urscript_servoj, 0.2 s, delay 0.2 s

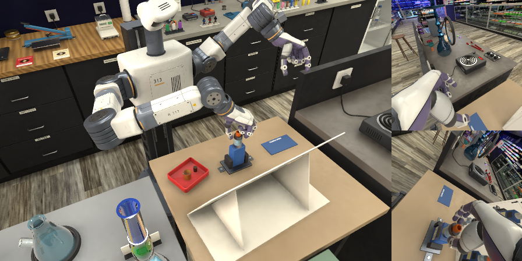R joints 101 22 -80 90 101 -67 -1, 531 51 146, 0 -1 -100, 32 95 -1, 36, tips 15 21 124, 23 72 126, 6 72 125, -10 40 66, -21 39 59. L joints -15 127 46 115 88 -90 126, 504 330 289, 48 -16 -87, -31 -95 0, 48, tips 16 -4 124, 15 -89 125, 6 -43 74, -10 -40 66, -21 -39 60. Torso joints 558. Base. Camera 1040 -427 743, -66 40 -64, 55 84 -4
servoj([1.7586, 0.3866, -1.3980, 1.5696, 1.7587, -1.1758, -0.0246]) # right
rq_move(159) # right
set_thumb([0.015, 0.021, 0.124]) # right
set_index([0.023, 0.072, 0.126]) # right
set_middle([0.006, 0.072, 0.125]) # right
set_ring([-0.010, 0.040, 0.066]) # right
set_little([-0.021, 0.039, 0.059]) # right
servoj([-0.2559, 2.2244, 0.7981, 1.9986, 1.5318, -1.5734, 2.2057]) # left
rq_move(128) # left
set_thumb([0.016, -0.004, 0.124]) # left
set_index([0.015, -0.089, 0.125]) # left
set_middle([0.006, -0.043, 0.074]) # left
set_ring([-0.010, -0.040, 0.066]) # left
set_little([-0.021, -0.039, 0.060]) # left
set_torso([0.558])
set_base([0.000, 0.000, 0.0000])

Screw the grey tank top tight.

servoj([1.6685, 0.1702, -1.2590, 1.1200, 2.0894, -1.6136, -1.0460]) # right
rq_move(158) # right
set_thumb([0.014, 0.021, 0.124]) # right
set_index([0.024, 0.072, 0.125]) # right
servoj([-0.2540, 2.2253, 0.7995, 1.9942, 1.5344, -1.5752, 2.2011]) # left
set_middle([0.006, -0.044, 0.074]) # left
set_ring([-0.010, -0.040, 0.065]) # left
set_little([-0.022, -0.039, 0.059]) # left
set_torso([0.556])
set_base([0.000, 0.000, -0.0001])
